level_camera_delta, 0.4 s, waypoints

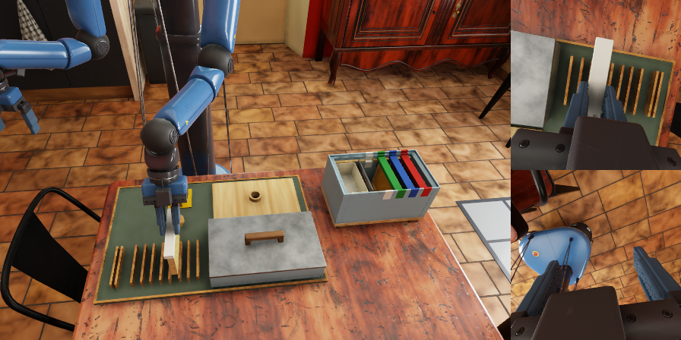R -666 641 802, 0 100 0, -100 0 8, 94. L -184 686 491, 4 91 -42, -99 0 -11, 21. Base. Camera 843, 2 70 71, 100 -2 0

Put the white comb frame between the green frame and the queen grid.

R500500500 L567446526500499499479 B500500500
